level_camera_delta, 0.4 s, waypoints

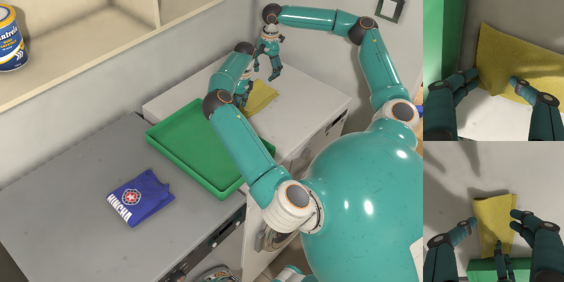R 192 913 1232, -3 100 -4, 72 0 -70, 57, tips 0 -38 145, 12 36 147, -12 37 146. L 92 976 1099, -3 100 -4, 50 5 86, 54, tips 0 37 145, 12 -35 146, -12 -35 146. Base. Camera 1003, -1 72 69, 100 1 0

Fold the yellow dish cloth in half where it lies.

R500500500500500500501t500499500i500500500m500500500 L500502502500500500495t500499500i500501500m500501500
